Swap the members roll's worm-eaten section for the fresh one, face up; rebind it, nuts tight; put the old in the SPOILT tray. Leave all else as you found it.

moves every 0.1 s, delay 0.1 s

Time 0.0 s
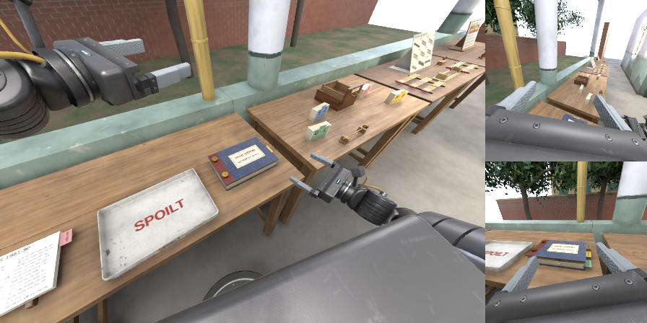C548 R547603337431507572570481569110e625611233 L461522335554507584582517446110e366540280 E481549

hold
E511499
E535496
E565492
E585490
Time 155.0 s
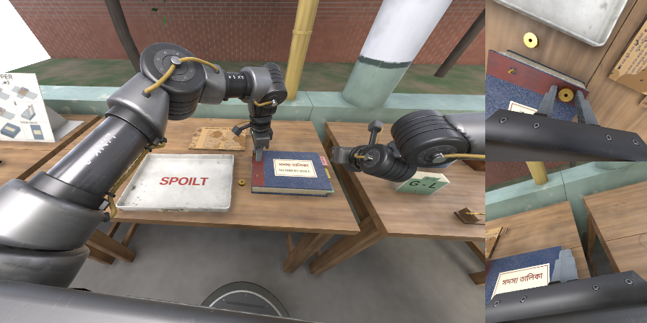C545 R579594355505558582600500494000e631524286 L512610365500600500465500594035e465527326 E506546

L500500499500438500500e500500500
L500499500500437500500
L500500500500441500465e499508502
L499500500500461500500
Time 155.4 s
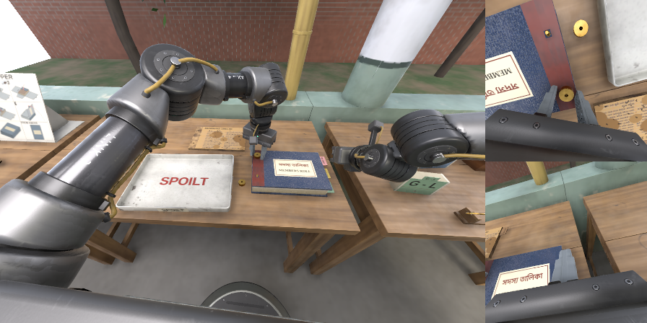C545 R579594355505558582600500494000e631524286 L512610365500600500406500534035e465528327 E506546

L499500500500484500500
hold
hold
hold
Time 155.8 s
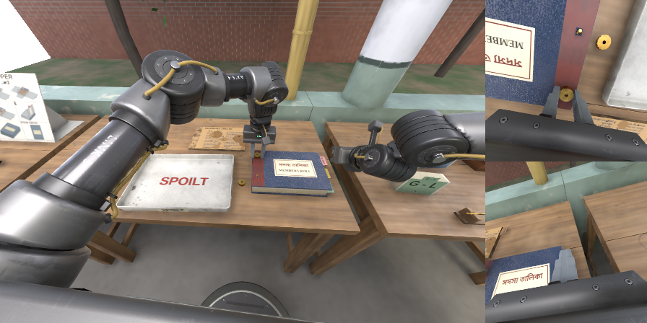C545 R579594355505558582600500494000e631524286 L512610365500600500401500510025e465529327 E506546

L500500500500524500500
L500500500500549500500
L500500500500562500500
L500500500500563500500e501484495
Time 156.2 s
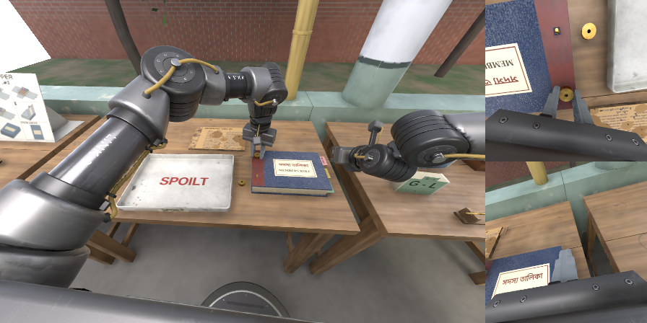C545 R579594355505558582600500494000e631524286 L512610365500600500420500560025e465526326 E506546

L500500500500563500500
L499500500500563500500
L499500500500563500500e500495498
L499500500500563500500e500498499
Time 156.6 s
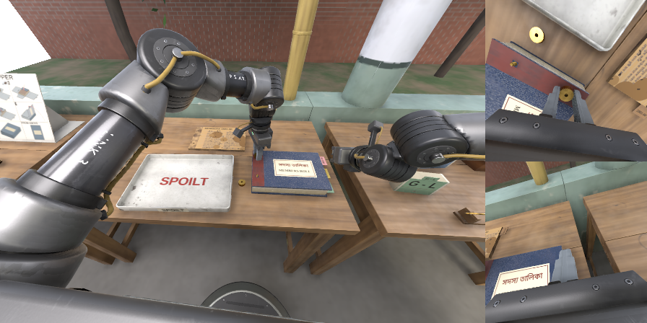C545 R579594355505558582600500494000e631524286 L512610365500600500496500600025e466521324 E506546

L499500500500563500500e500500500
L499500500500563500500e500500500
L499500501501562500500e500502501
L499500501501563500500e500500500
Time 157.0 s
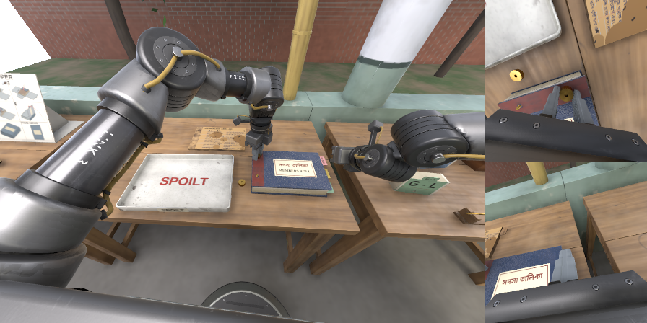C545 R579594355505558582600500494000e631524286 L512610365500600500575500566025e466521324 E506546

L500500501501563500500e500500500
L500500501501563500500e500500500
L500500501500563500500e499500500
L500500501500563500500e499498499
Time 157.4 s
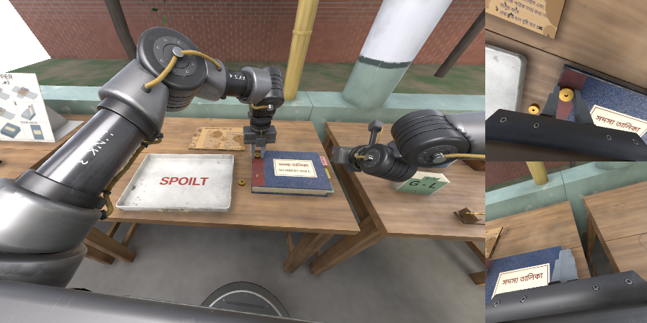C545 R579593355505558582600500494000e631524286 L512610365500600500599500484025e466521324 E506546

L500500501500563500500e499498499
L500500501500563499500e499499500
L500500501500564499500e498501501
L500500501500563499500e499501501
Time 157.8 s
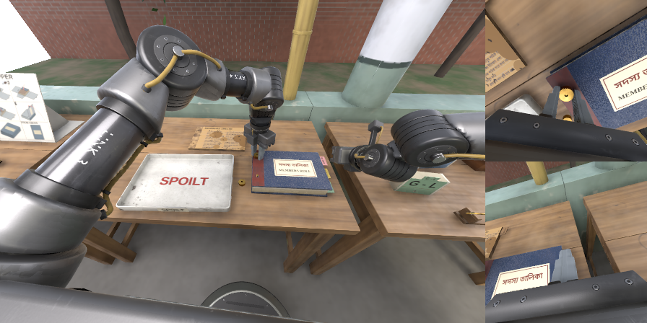C545 R579593355505558582600500494000e631524286 L512610365500600500550500413025e466521324 E506546

L501500501500563499500e499501501
L501500500500564500500e499500500
L501500500500563500500e500501500
L501500500500559500510
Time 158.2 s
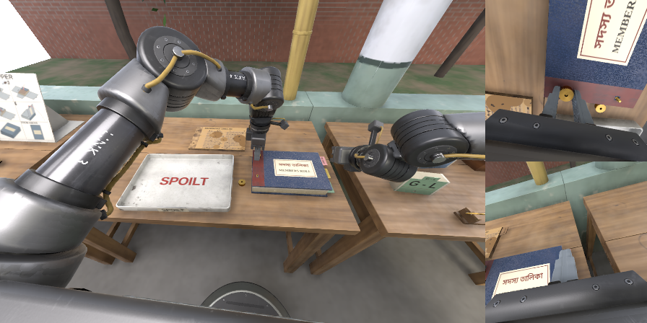C545 R579594355505558582600500494000e631524286 L512610365500600500464500407025e466521324 E506546

L501500500500538500500
L500500500500516500500
L500500500
L500499500500496499500
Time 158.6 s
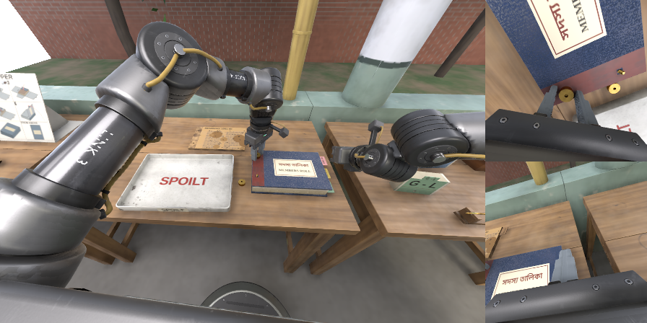C545 R579594355505558582600500494000e631524286 L512610365500600500435500424035e466520323 E506546

L500499500500475499500
L499500500500453500500
L500501500500440500500
L500500500500437500500
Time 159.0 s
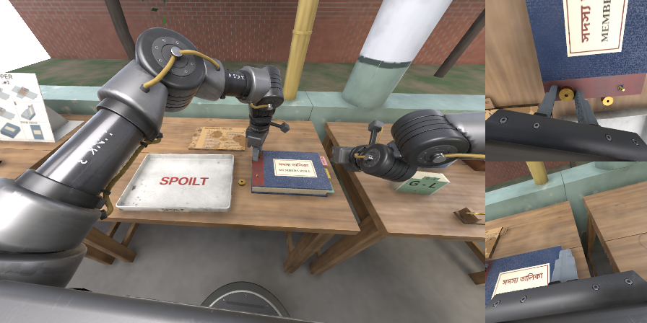C545 R579593355505558582600500494000e631524286 L512610365500600500484500401035e465523325 E506546

L500500500499438500500
L500500499499437500500e500507502
L500500499500437500500e499502501
L500499500500437500500e500499500
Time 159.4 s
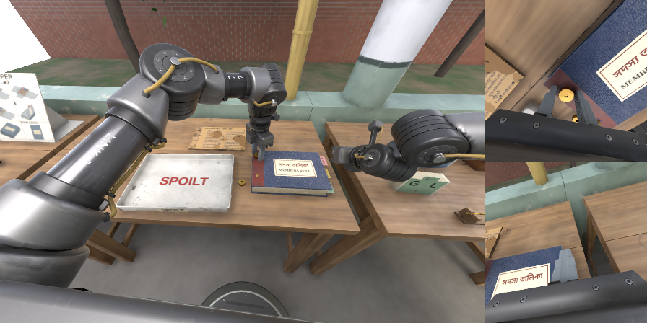C545 R579594355505558582600500494000e631524286 L512610365500600500566500425035e465526326 E506546

L500500500500437500500e501500500
L500500500500437500500e501500500
L500500499500437500500e501500500
L499500500500437500500e500500500
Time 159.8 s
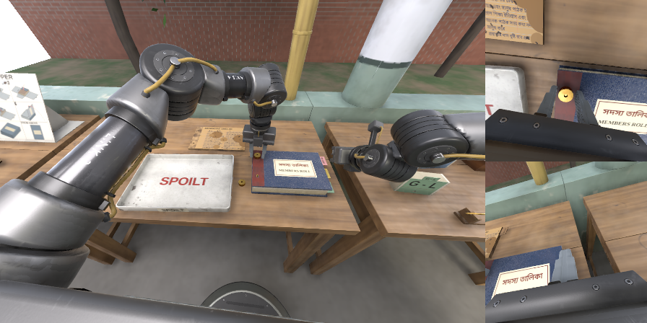C545 R579594355505558582600500494000e631524286 L512610365500600500600500504035e465527326 E506546

L499500500500438500500e501500500
L500499500500437500500e501498499
L500500500500437500500e501499499
L500500500500437500500e500501500
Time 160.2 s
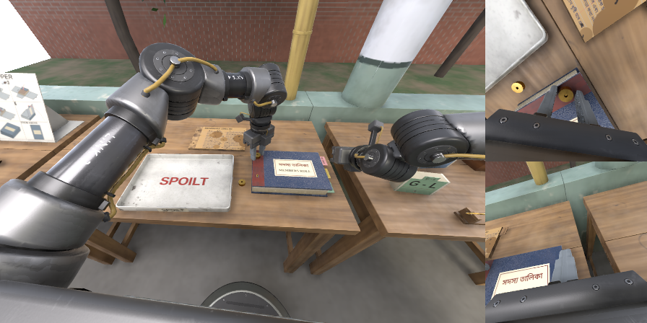C545 R579594355505558582600500494000e631524286 L512610365500600500561500579035e465526326 E506546

L500500500499436500500e500501500
L500500500499437500500e500499499
L500500499500437500500e500500500
L500500499500437500500e498502501
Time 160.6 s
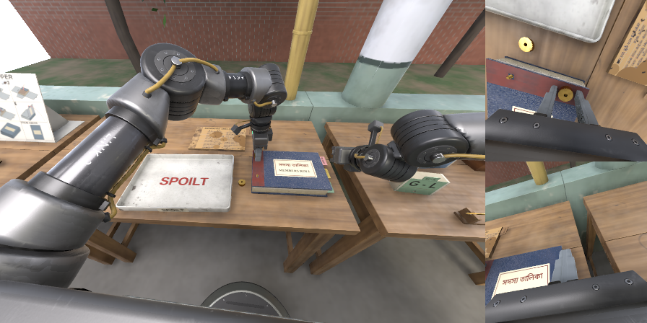C545 R579594355505558582600500494000e631524286 L512610365500600500476500597035e465526326 E506546

L499499500500437500500e499502501
L499500500500437500500e500500500
L500500500500437500500e500501500
L500500500500440500465
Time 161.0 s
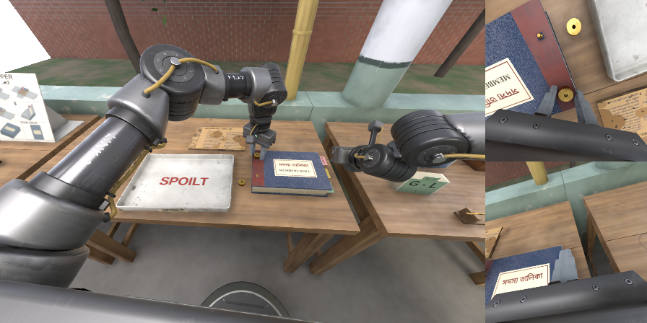C545 R579594355505558582600500494000e631524286 L512610365500600500410500543035e465527326 E506546

L500500500500461500500
hold
L500500500500498500500
hold
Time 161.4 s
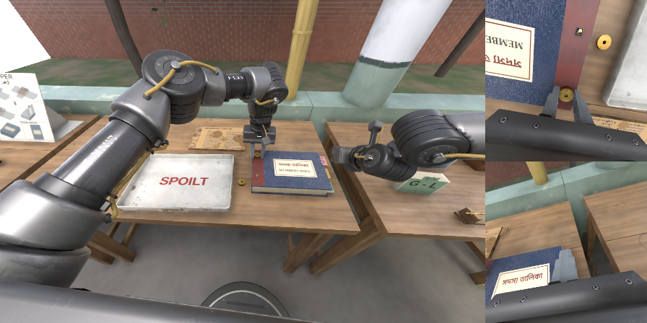C545 R579593355505558582600500494000e631524286 L512610365500600500401500510025e465529327 E506546

hold
L500499500500504499500
L500499500500524499500
L500499500500547500500e500486496
L500499500500559500500
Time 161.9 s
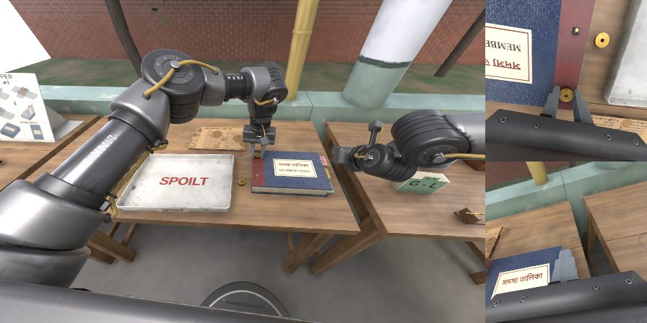C545 R579594355505558582600500494000e631524286 L512610365500600500405500531025e465527326 E506546

L500500500500561500500
L500500500500562500500
L500500500500562500500
L500499500500562500500e500495498
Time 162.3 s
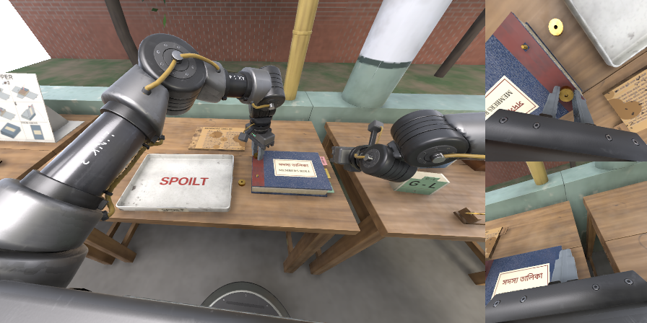C545 R579594355505558582600500494000e631524286 L512610365500600500463500593025e466521324 E506546

L500499500500562500500e499500500
L499499500500562500500e499501501
L499499500500562500500e499500500
L500500500500562500500e499500500
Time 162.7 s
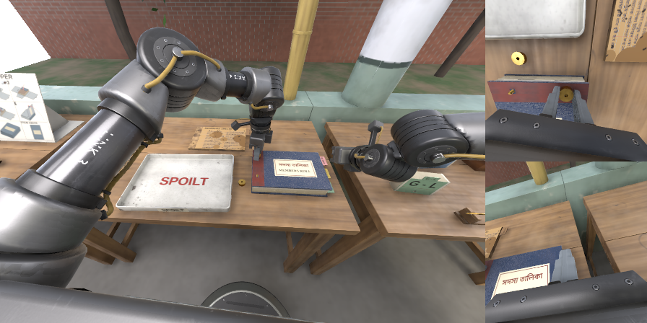C545 R579594355505558582600500494000e631524286 L512610365500600500547500588025e466522324 E506546

L500500500500562500500e499501500
L500499501500562500500e500499499
L500499501500562500500e499501500
L500499501500563500500e499500500
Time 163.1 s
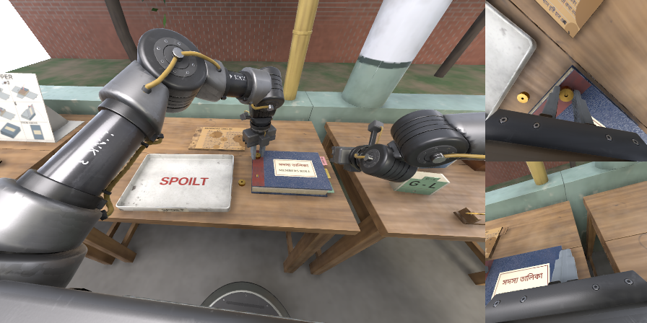C545 R579594355505558582600500494000e631524286 L512610365500600500598500521025e466522324 E506546

L500499501500562500500e499498499
L500499501500562500500e500498499
L500500501500563500500e499499499
L500499501500562499500e499499500
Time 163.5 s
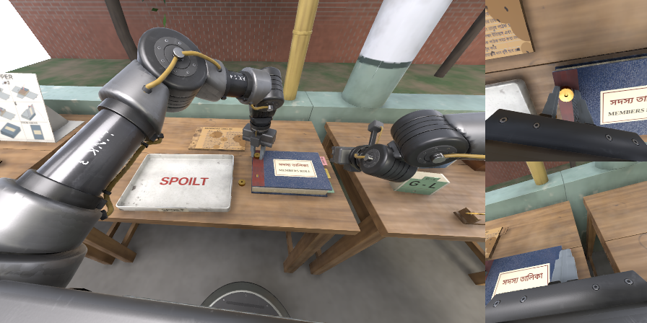C545 R579594355505558582600500494000e631524286 L512611365500600500579500439025e466521324 E506546

L500499500500562499500e498500501
L500499500500562499500e498500501
L500499500500563500500e499500500
L500499500500562500500e500500500
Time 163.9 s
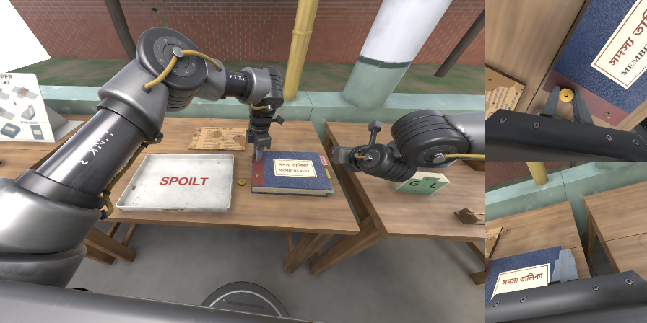C545 R579594355505558582600500494000e631524286 L512610365500600500503500400025e466521324 E506546

L500500500500562500500e500500500
L500500500500562500500
L500500500500559500500
L500500500500490500500
